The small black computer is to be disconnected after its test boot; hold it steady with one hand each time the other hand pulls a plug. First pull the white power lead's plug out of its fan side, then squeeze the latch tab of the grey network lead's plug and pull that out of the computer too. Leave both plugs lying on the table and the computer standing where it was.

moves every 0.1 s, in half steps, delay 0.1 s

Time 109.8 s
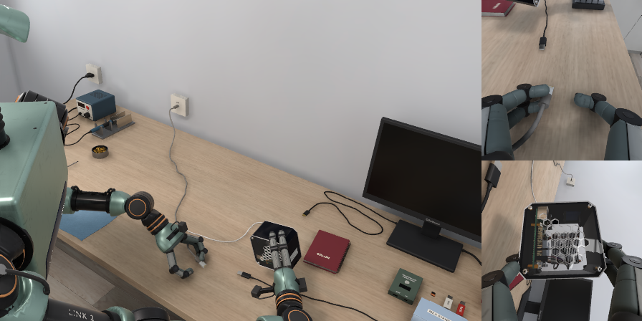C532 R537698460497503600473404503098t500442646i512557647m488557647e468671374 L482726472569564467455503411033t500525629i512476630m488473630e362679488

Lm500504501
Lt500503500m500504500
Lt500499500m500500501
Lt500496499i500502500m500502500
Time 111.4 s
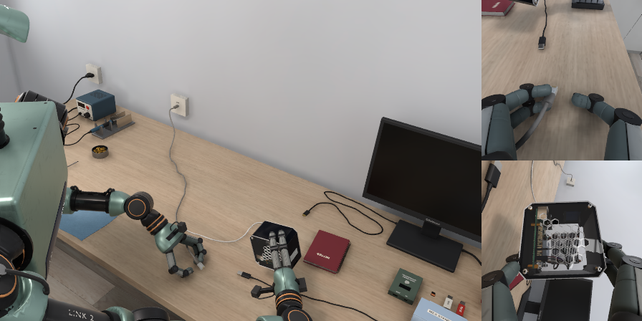C532 R537698460497503600473404503098t500442646i512557647m488557647e468671374 L482726471569564467455503411026t500522629i512478631m488479630e362679488

hold
Li500499500m500500502
L498506496500500500500m500499503
L498508496504500498500i500500499
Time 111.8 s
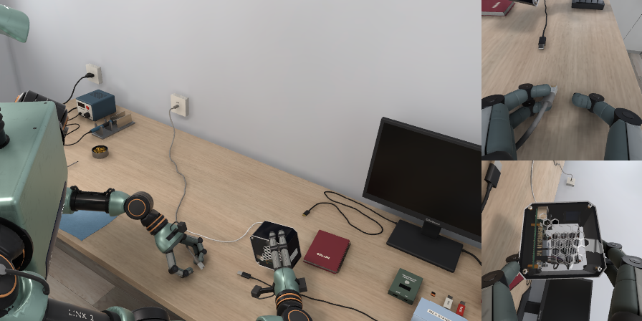C532 R537698460497503600473404503098t500442646i512557647m488557647e468671374 L482726471569564467455503411027t500522629i512477631m488479630e362679488

L497512497507500497500i500501500
L497514497507500497500
L497514497
L495514493501500502500
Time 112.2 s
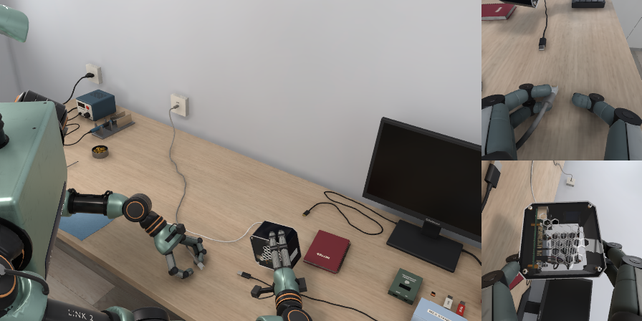C532 R537698460497503600473404503098t500442646i512557647m488557647e468670374 L482726471571564470455509411026t500522629i512479631m488480630e361679485

L494514492m500498504
L492514490
L491514489
L493514488
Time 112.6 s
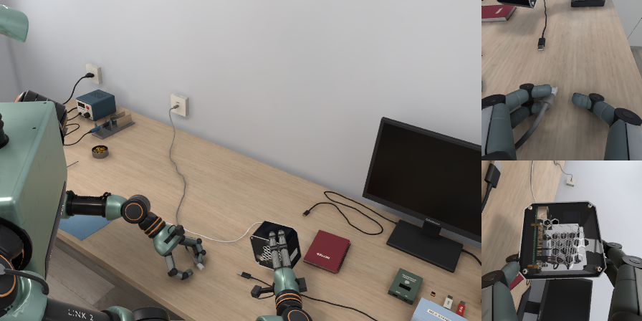C532 R537698460497503600473404503098t500442646i512557647m488557647e469670374 L481726471571564471455510411027t500522629i512479631m488477630e361679483

L493514488
L492514486m500504503
Lm500505503
Lm500507502
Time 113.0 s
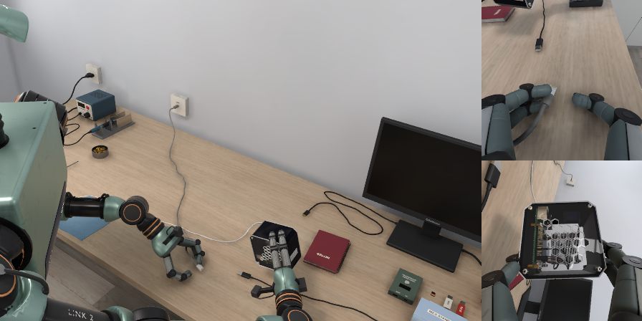C532 R537698460497503600473404503098t500442646i512557647m488557647e469670374 L481726469572564471455511411029t500522629i512479631m488474631e360680481

L492516492m500508501
Lm500508501
L493516494497500503500i500501500m500509500
Lm500510500
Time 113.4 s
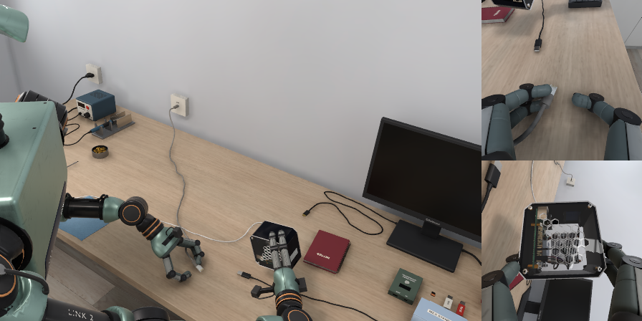C532 R537698460497503600473404503098t500442646i512557647m488557647e468670373 L481726469572563471455511411029t500522629i512479631m488474632e360680480

Lm500511499
Lm500511499
L493516494m500511499
Lm500511498
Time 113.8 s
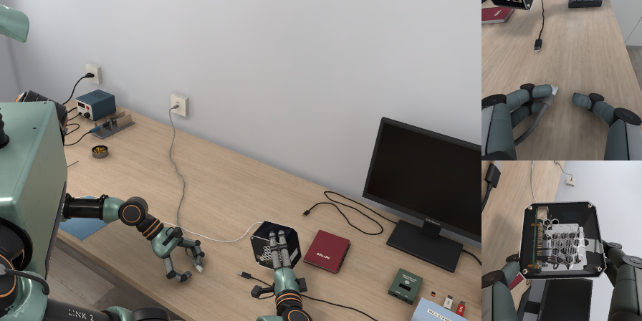C532 R537698460497503600473404503098t500442646i512557647m488557647e468670374 L481726469572563472455511411027t500522629i512480631m488476632e360680480

Li500499500m500511498
hold
L492514497494500500500
L493514499487500495500
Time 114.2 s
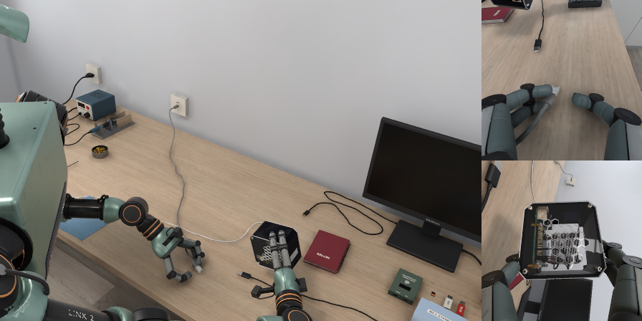C532 R537698460497503600473404503098t500442646i512557647m488557647e468670374 L481726469572563471455511411025t500522629i512480630m488480630e360680480

L494512500483498490500
L493512503480498489500
L493512505480500489500i500498500m500506500
L496510506482500488500m500504500
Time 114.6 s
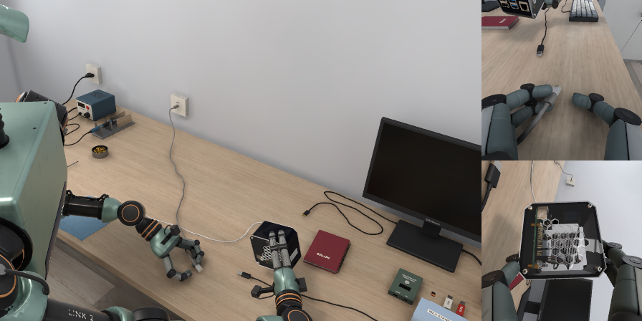C532 R537698460497503600473404503098t500442646i512557647m488557647e468671374 L481726469578552465456505410024t500522629i512480630m488483630e358678484

L497510508486498493500t500502500i500495500m500499501
L498510510492498497500m500496501
L498510512t500505500i500493500m500491502
L498510512i500497500m500488503
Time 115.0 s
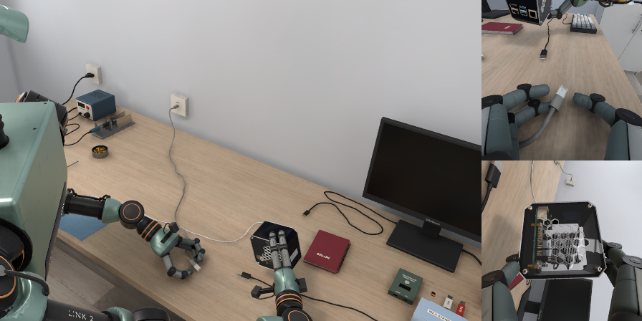C532 R537698460497503600473404502098t500442646i512557647m488557647e468670373 L482726471581545462457501410026t500524629i512475630m488487628e358676488

L498508512t500505500i500497500m500483504
R500498500 L499508513t500503500i500499500m500482505
L501508513t500504500i500497500m500480504
L502508510m500481504
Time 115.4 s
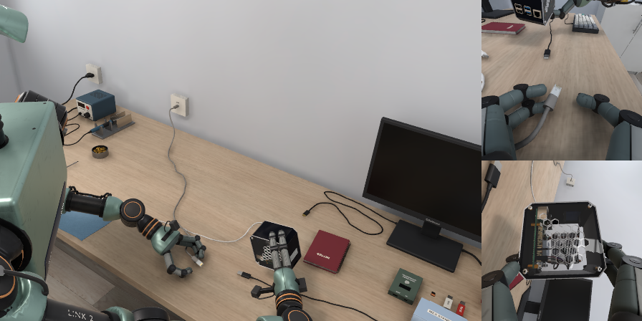C532 R537698460497503600473404502098t500442646i512557647m488557647e469670374 L482725473581545462457501410037t500529629i512472631m488478628e359676490

L501506508m500482504
L500502506m500484504
R498498501 L500496504m500487504
L499490503m500490504
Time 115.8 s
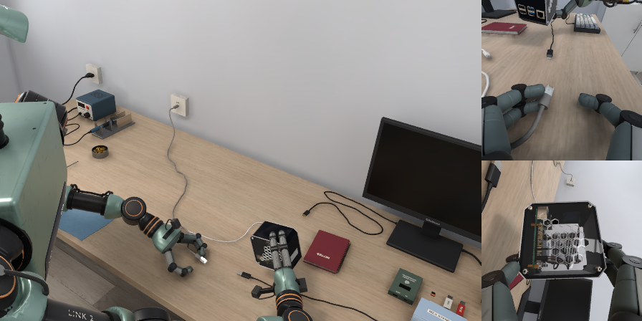C532 R537698460497503600473404503098t500442646i512557647m488557647e469670373 L483725475580545462457501410047t500531629i512470631m488465630e359675492

L499486503m500496502
L500482500m500506499
L498486496m500511498
Lm500510498
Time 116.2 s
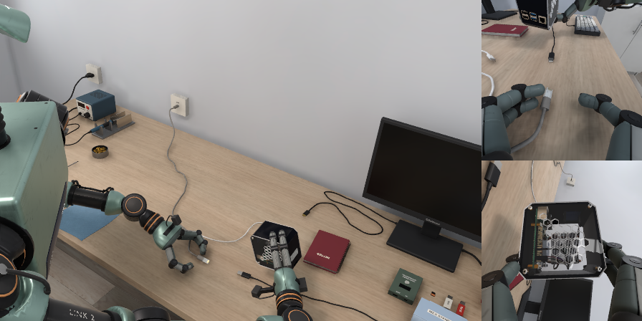C532 R537698460497503600473404503098t500442646i512557647m488557647e468671374 L483722475580545462457500410048t500531629i512470631m488461632e359674495

L497498499
Lm500503499
hold
hold
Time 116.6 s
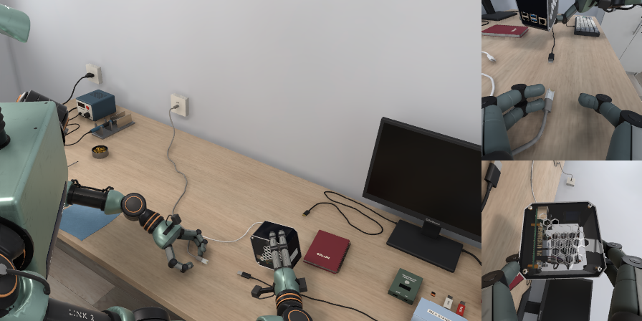C532 R537698460497503600473404503098t500442646i512557647m488557647e468671374 L483722475580545461457500410045t500532629i512470631m488469631e359674495

hold
L499492498t500502501i500497501m500498501
L500484500i500496502m500497502
L500474500500502500500t500504504i500495504m500495504
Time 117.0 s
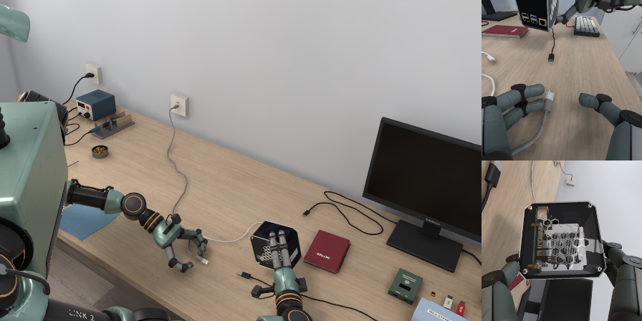C532 R537698460497503600473404503098t500442646i512557647m488557647e468671374 L483721475580545462457500410046t500532630i512469631m488469631e359674495

L502466499t500504504i500495505m500495505
L509462501503504503500t500505506i500495506m500495506
L518458501506506504500t500502503i500498504m500498504
L526456500509510505500t500505507i500496506m500496506
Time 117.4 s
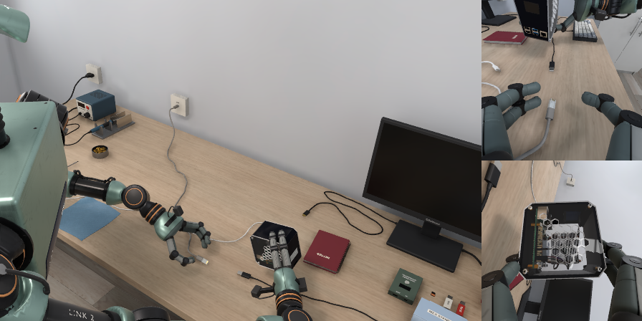C532 R537698460497503600473404503098t500442646i512557647m488557647e468671374 L484714476579547460454501411058t500538635i512462637m488462637e360671501

L535456501512514508500t500502503i500499503m500499503
L546458502515514511500t500506508i500496507m500496507
L552460505519512514500t500501502i500499503m500498503
L554460506520508518500t500506505i500494505m500494505
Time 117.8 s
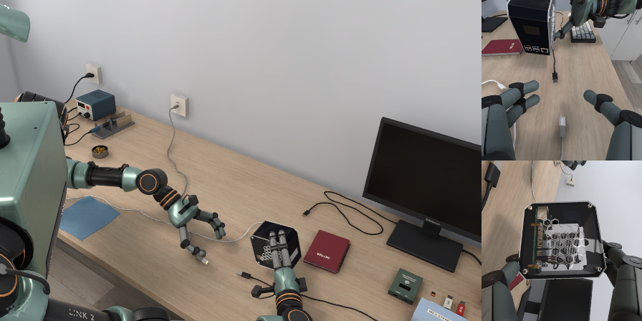C532 R537698460497504600473404503098t500442646i512557647m488557647e468670374 L493706476571556458446506416067t500543643i512458643m488458644e370672507

L555458508520504518500t500502502i500498502m500498502
L553458508518502518500t500507502i500494502m500494502
L551460507516500517500t500506501i500495501m500495501
L547462504513496516500t500507500i500494500m500494500
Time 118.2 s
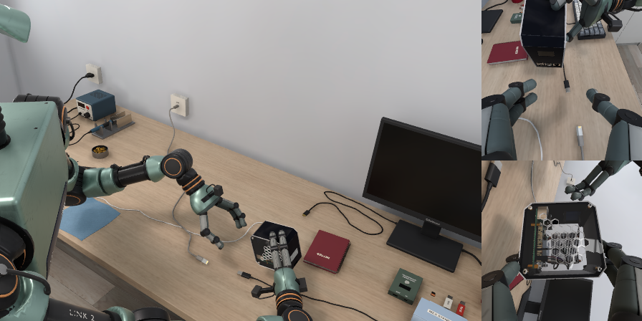C532 R537698460497504600473404503098t500442646i512557647m488557647e468671374 L505698478562570465442510419077t500548645i512453647m488453647e391682501

L538466504513496516500t500503500i500497500m500497500
L527472502512496512500t500505500i500495500m500495500
L518478501508496508500m500496500
hold
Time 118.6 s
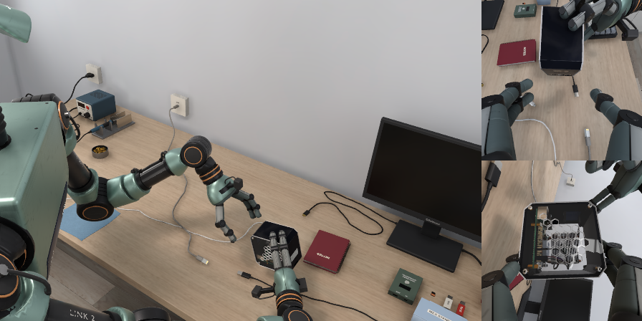C532 R537698460497503600473404503098t500442646i512557647m488557647e468671374 L513692480555579473444512418089t500554646i512448647m488448647e411685492

L502494499
hold
hold
L502500495501500502500t500499500
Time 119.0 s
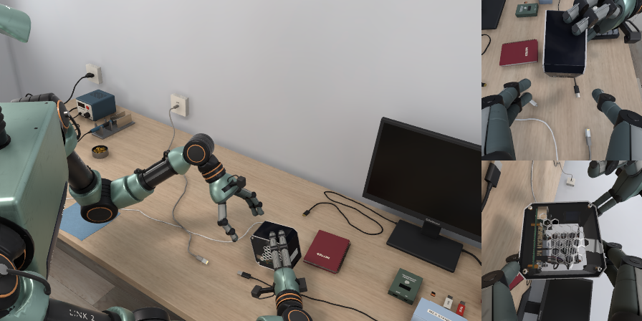C532 R537698460497503600473404503098t500442646i512557647m488557647e468671374 L514691480555580474444512418093t500556646i512446647m488446647e414685490

L510500492502500506500
L520500485506498508500
L528502478506498510500
L532502474507498512500
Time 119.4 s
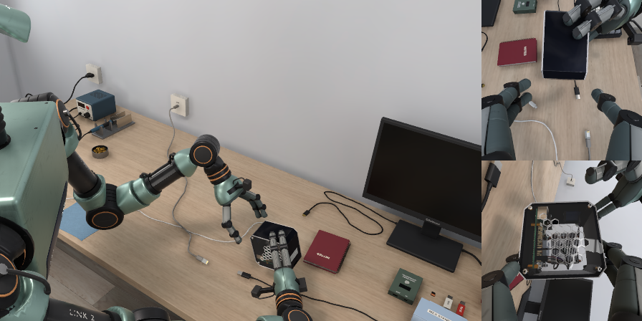C532 R537698460497504600473404503098t500442646i512557647m488557647e468671374 L517691478551583477444511418092t500555646i512446647m488446647e419686485

L533502475510498513500
L531502476509496511500
L529502477506496510500
L521500483506498508500
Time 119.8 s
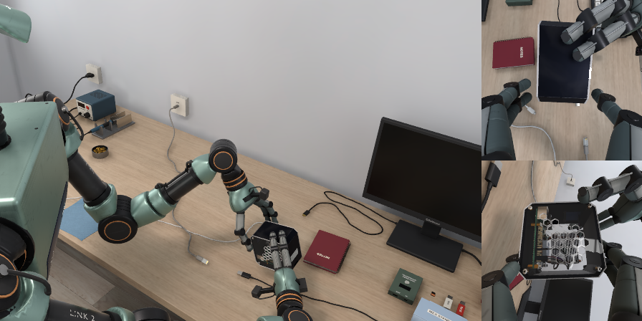C532 R537698460497503600473404503098t500442646i512557647m488557647e468671374 L524693472544588483445511417092t500555646i512446647m488446647e431684470

L512498488505500507500
L504498494
L499498498500500500500
L497498499
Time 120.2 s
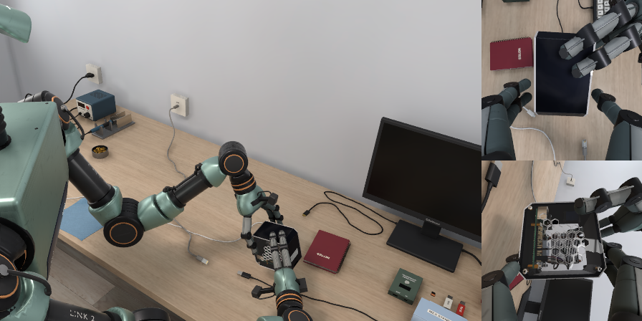C532 R537698460497503600473404503098t500442646i512557647m488557647e468671374 L527693470540590485445511417092t500555646i512446647m488446647e437681465

Lt500496500i500504500m500505500
hold
Lt500496500i500504500
Li500504500m500505500
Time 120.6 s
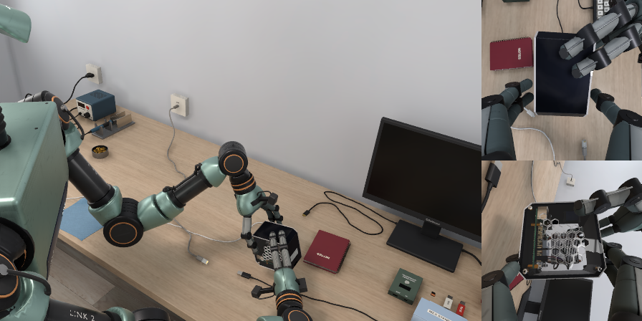C532 R537698460497503600473404503098t500442646i512557647m488557647e468671374 L527693470540590485445511417085t500551646i512449647m488450647e437681465

Lt500498500i500504500m500505500
Lt500498500i500504500m500505500
Lt500497500i500504500m500505498
Lt500497500i500504499m500505496
Lt500497500i500505497m500506493
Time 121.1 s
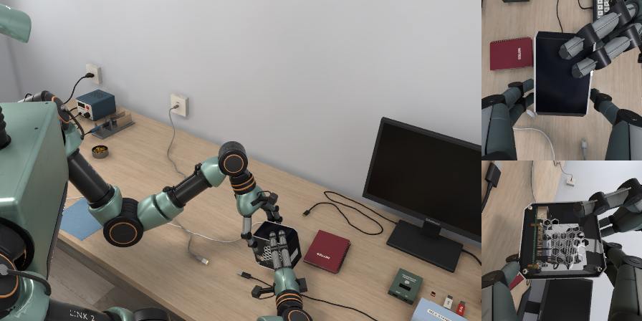C532 R537698460497503600473404503098t500442646i512557647m488557647e468671374 L527693470540590485445511417077t500549646i512453647m488455646e437681465

Lt500497499i500505495m500505493
Lt500497498i500505493m500504493
Lt500496497i500504493m500499502
Lt500494493i500504493
